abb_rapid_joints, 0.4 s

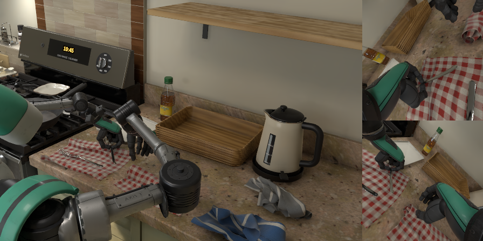R joints 105 36 -84 102 -113 76 -121, 564 -42 993, -2 5 -100, 99 17 -1, 26, tips 15 26 125, 21 67 125, 4 67 125, -13 68 122, -28 70 109. L joints 97 43 -86 84 86 -57 4, 631 136 920, -3 1 -100, -79 61 3, 0, tips 17 -38 106, 19 -55 108, 7 -44 65, -10 -42 57, -21 -41 52. Torso joints 201. Base. Camera -308 -752 1638, 77 48 -42, 54 -84 4
T_ROB_R: MoveAbsJ [105.0,36.3,-83.6,102.4,-113.4,76.0,-120.5], vmax, fine, tool0;
T_ROB_R: g_MoveTo 26.0;
T_ROB_R: Set_thumb [15.0,26.3,124.5];
T_ROB_R: Set_index [21.0,67.4,125.3];
T_ROB_R: Set_middle [3.7,67.2,125.4];
T_ROB_R: Set_ring [-12.5,67.9,121.8];
T_ROB_R: Set_little [-27.9,69.9,109.1];
T_ROB_L: MoveAbsJ [97.5,43.1,-85.6,83.8,86.0,-57.0,3.5], vmax, fine, tool0;
T_ROB_L: g_MoveTo 0.0;
T_ROB_L: Set_thumb [17.2,-37.9,106.0];
T_ROB_L: Set_index [18.7,-54.5,108.0];
T_ROB_L: Set_middle [6.8,-44.4,64.8];
T_ROB_L: Set_ring [-10.2,-41.7,57.4];
T_ROB_L: Set_little [-21.5,-40.7,52.3];
Set_torso [200.7];
Set_base [0.0,0.0,0.0];

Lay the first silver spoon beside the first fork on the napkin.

T_ROB_R: g_MoveTo 25.8;
T_ROB_R: Set_thumb [15.0,26.9,124.2];
T_ROB_R: Set_index [21.1,67.5,125.3];
T_ROB_R: Set_middle [3.6,67.1,125.4];
T_ROB_R: Set_ring [-12.6,68.5,121.8];
T_ROB_R: Set_little [-27.8,70.3,109.1];
T_ROB_L: MoveAbsJ [98.4,43.1,-84.8,83.7,86.5,-58.4,3.5], vmax, fine, tool0;
T_ROB_L: Set_thumb [17.6,-41.5,104.3];
T_ROB_L: Set_index [19.0,-51.2,106.3];
T_ROB_L: Set_middle [6.8,-44.6,65.3];
T_ROB_L: Set_ring [-10.5,-42.0,57.0];
T_ROB_L: Set_little [-21.2,-40.7,52.2];
